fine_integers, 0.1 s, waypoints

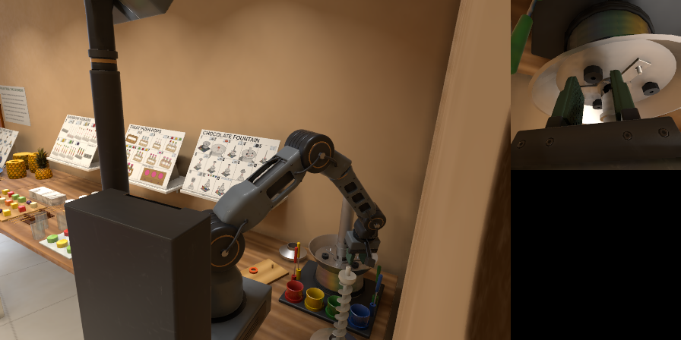R 505 -275 157, 24 15 -96, -54 84 -1, 35. Base. Camera -481 -359 727, 86 42 -28, 44 -90 4
50549,-27479,15708,-8124,27482,1081,3522,0,0,0

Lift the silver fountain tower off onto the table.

44316,-25038,18271,-14832,29178,-339,6622,7,0,4
